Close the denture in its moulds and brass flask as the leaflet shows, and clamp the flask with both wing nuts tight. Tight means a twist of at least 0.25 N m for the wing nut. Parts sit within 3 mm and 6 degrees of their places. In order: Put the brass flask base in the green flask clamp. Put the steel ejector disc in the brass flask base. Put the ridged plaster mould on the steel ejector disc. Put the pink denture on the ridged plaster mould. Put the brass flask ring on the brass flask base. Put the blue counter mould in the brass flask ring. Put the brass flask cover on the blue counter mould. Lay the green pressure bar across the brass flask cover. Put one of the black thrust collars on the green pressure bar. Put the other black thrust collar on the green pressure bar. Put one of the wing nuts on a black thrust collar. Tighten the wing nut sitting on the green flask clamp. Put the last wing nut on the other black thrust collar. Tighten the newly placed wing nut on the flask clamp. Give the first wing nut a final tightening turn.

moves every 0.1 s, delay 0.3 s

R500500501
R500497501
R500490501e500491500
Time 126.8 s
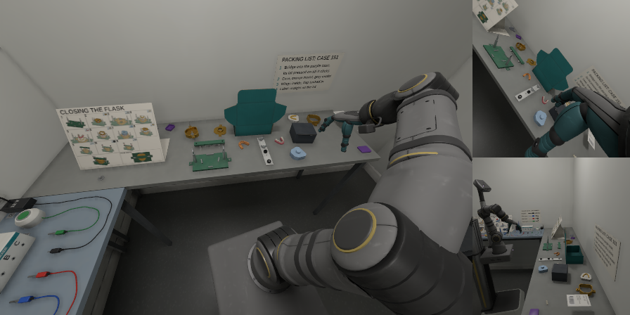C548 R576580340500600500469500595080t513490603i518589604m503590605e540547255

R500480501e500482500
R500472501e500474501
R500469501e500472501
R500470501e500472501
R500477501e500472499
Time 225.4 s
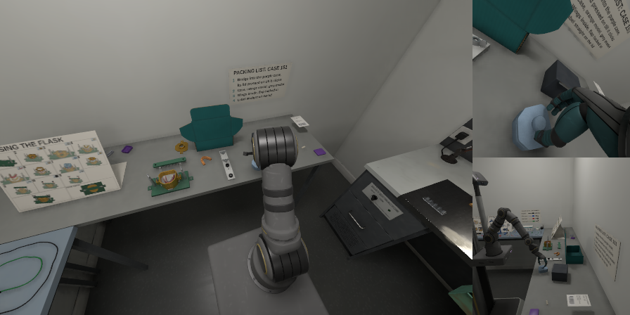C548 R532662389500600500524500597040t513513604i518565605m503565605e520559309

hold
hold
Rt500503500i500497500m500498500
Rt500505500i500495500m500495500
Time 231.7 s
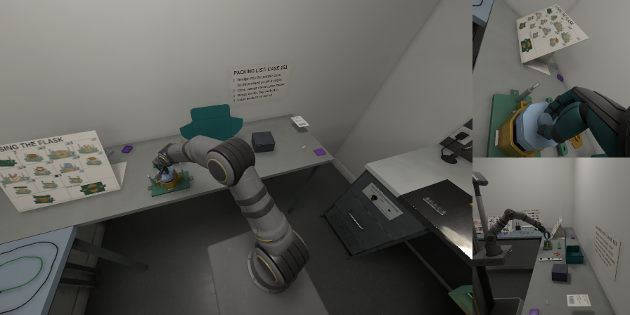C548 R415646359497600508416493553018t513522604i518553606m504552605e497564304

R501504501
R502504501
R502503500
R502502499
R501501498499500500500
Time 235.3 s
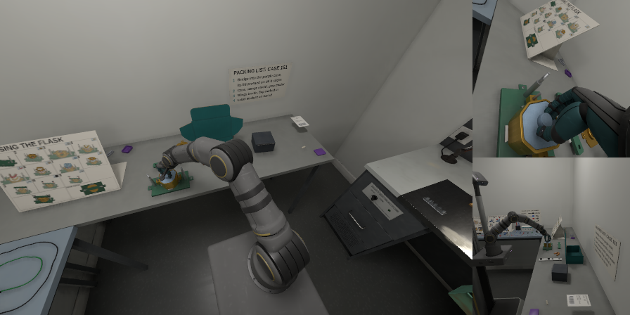C548 R415656360498600499415499553023t513519605i518556606m504555605e497571310

R501498501i500499500
R501490501
R501479501
R500466500t500503500
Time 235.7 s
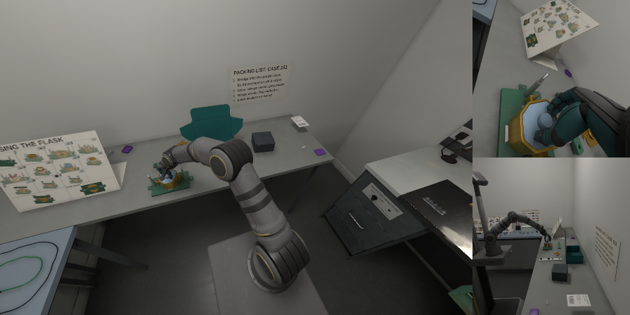C548 R415656360498600499415499553040t513512604i517566605m504563605e497571310

R500459500t500505500
R501460500
R501467500
R501479500
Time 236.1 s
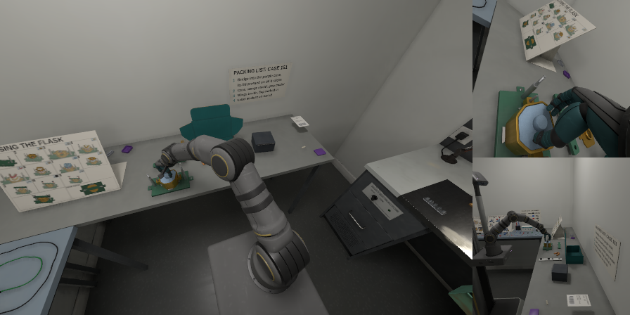C548 R415649360498600499415499553040t513511605i518564605m504563605e499567308

hold
hold
hold
hold
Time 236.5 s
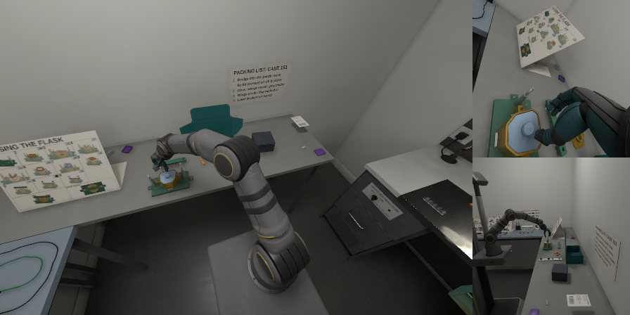C548 R415639360498600499415499553036t513515605i518564605m504563605e500565307

R507490506500504500500t500497500i500503500m500503500
R515482513500509500500t500492500i500508500m500509500
R531481528500520500500t500491500i500509500m500510500
R546488541500530499500t500493500
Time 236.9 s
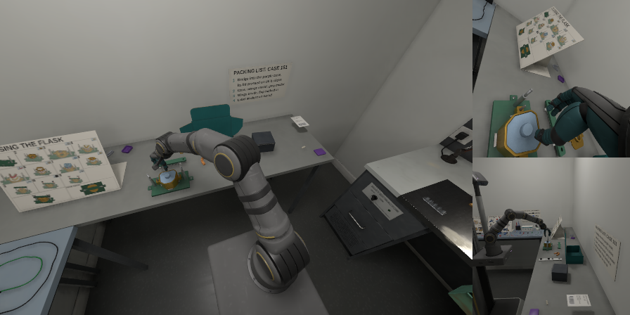C548 R416638360498600499415499553037t513514605i518564605m504564605e500564306

R556495550500537499500
R558498551500538499500e500496494
R550499544500533500500
R540499535501526500500
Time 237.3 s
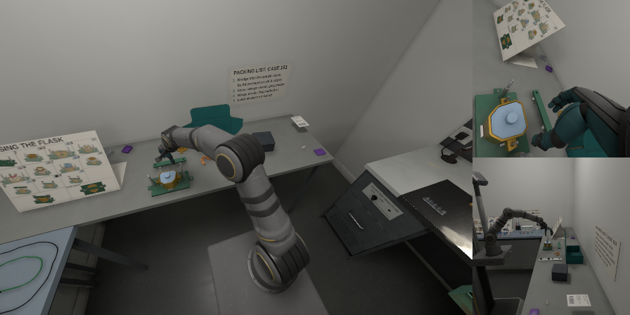C548 R427634371498600499433499574054t513506605i518573605m504573605e502561303

R525499522501516500500
hold
R504500504500503499500
hold
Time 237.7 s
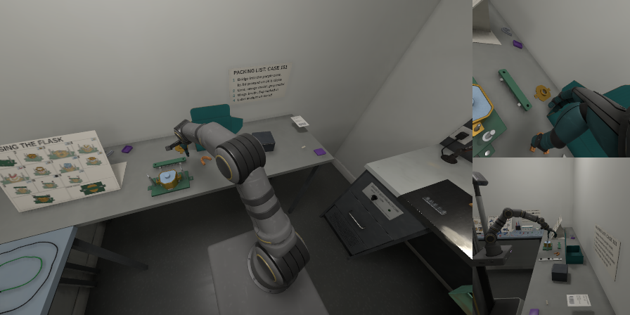C548 R441634383498600500459499591055t513505605i518573605m504574605e502560302

hold
R501499500
R501499500 B502503500
B508510500
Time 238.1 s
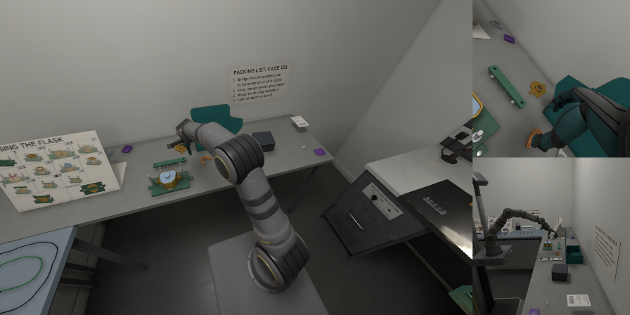C548 R442634384499600500462500592055t513505605i518573605m504574605e501561302

B516521499
B525532499
B532541499
B538547499
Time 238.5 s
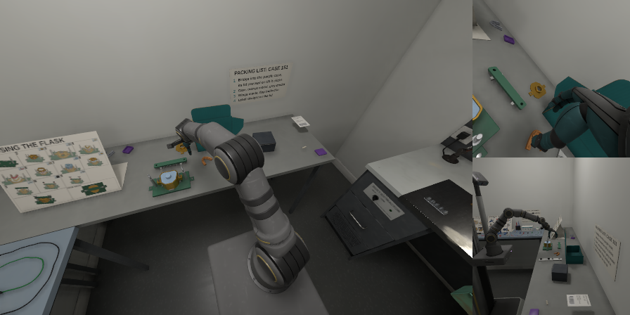C548 R442633384499600500462499592055t513505605i518573605m504574605e500561303

B541551498
B542552498
B540550499
B536545499
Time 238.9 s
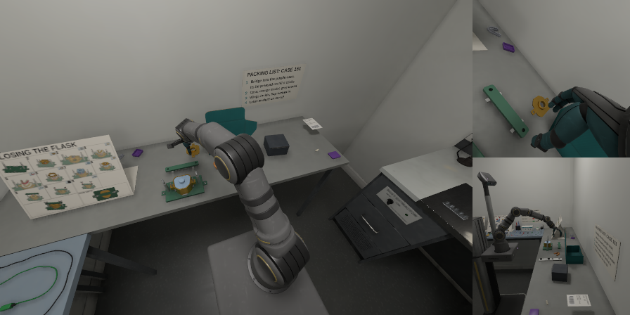C548 R442634384499600500462499592055t513505605i518573605m504574605e501561302

B530538499
B523529499
B515518499
hold
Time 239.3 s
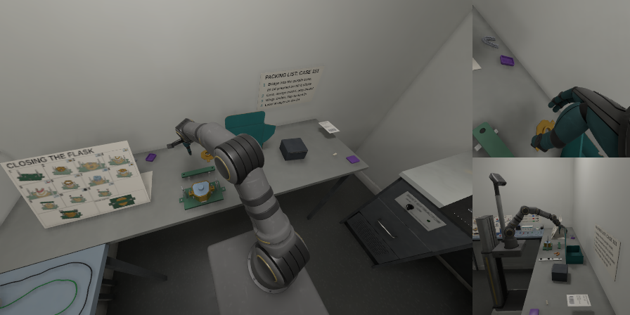C548 R443634384499600500462500592055t513505605i518573605m504574605e502561302

hold
hold
hold
hold
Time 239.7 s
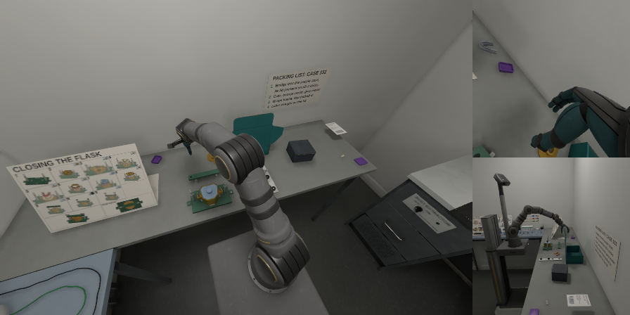C548 R443634384499600500462500592055t513505605i518573605m504574605e502561302

hold
hold
R510499509500507500500
R521500520500515500500
R536501534500525500500
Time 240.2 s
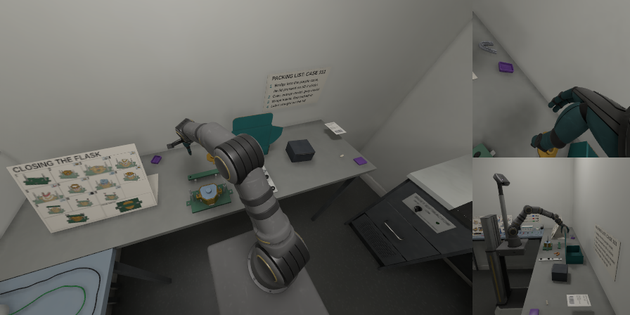C548 R442634384499600500462500592055t513505605i518573605m504574605e501561302

R546505544500533500500
R551516550500537499500
R550530549500537499500
R540547539500529499500
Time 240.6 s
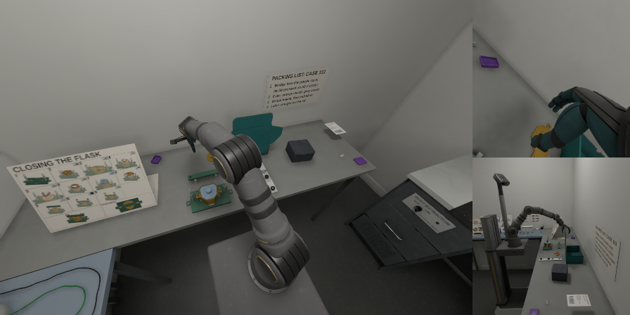C548 R451634392499600500483500599055t513505605i518573605m504574605e500563304

R528558527501521499500
R516557515
R508548507501505500500
R504530502
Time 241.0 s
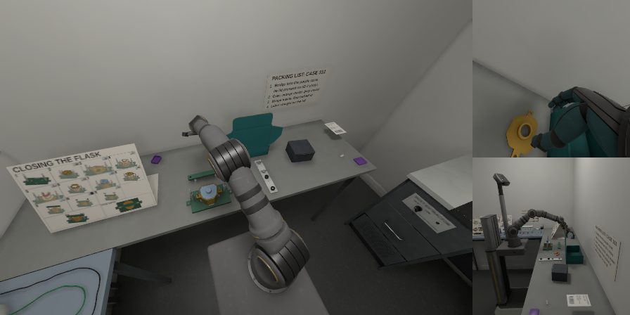C548 R465646405500600499518501598055t513505605i518573605m504574605e495574312

hold
R501505500
hold
hold
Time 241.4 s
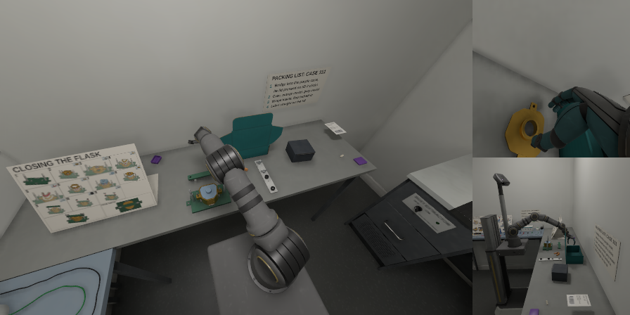C548 R467658407500600500522500597055t513505605i518573605m504574605e492581314

hold
R500508499
R500516498
R500523497
R501524498500501500500
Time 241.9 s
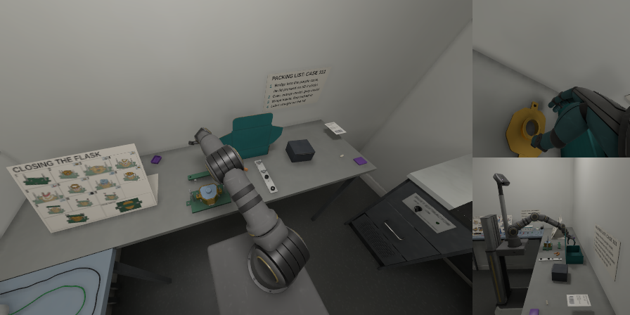C548 R467659407500600500522500598055t513505605i518573605m504574605e492581315

R501522499
R501519500
R500512500500500500500
R501506500
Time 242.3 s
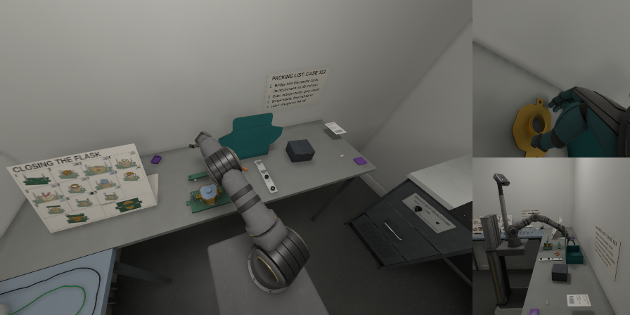C548 R467666406500600500523500597055t513505605i518573605m504574605e490584315

hold
hold
Rt500503500i500497500m500497500
Rt500508500i500492500m500492500
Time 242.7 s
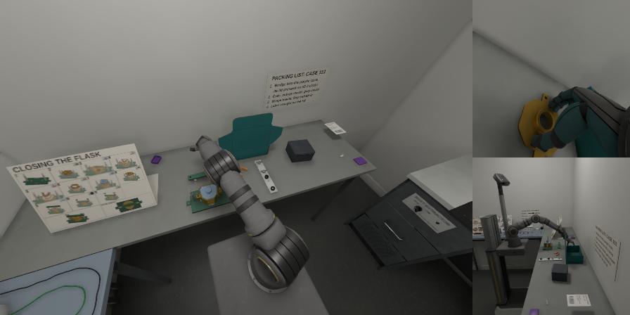C548 R467670406500600500523500597055t513505605i518573605m504574605e490586316

Rt500512500i500488500m500488500
Rt500511500i500488500m500488500
Rt500510500i500488500m500488500
Rt500498500i500498500m500488500
Rt500505499i500496499m500500499
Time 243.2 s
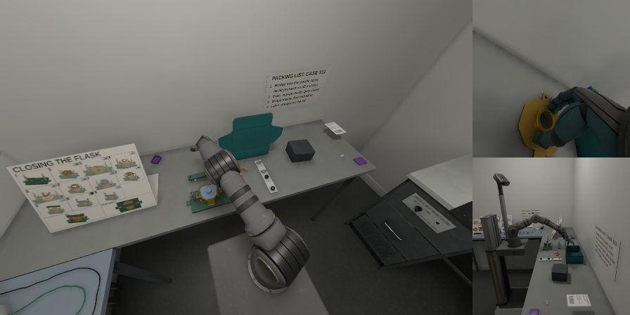C548 R467670406500600500523500597038t513514605i518564605m504565605e490586316

Rt501516496i500492497m500499498
Rt502526493i499488496m500498497
Rt502525493i499486496m500495498
Rt502524494i499484496m500492498
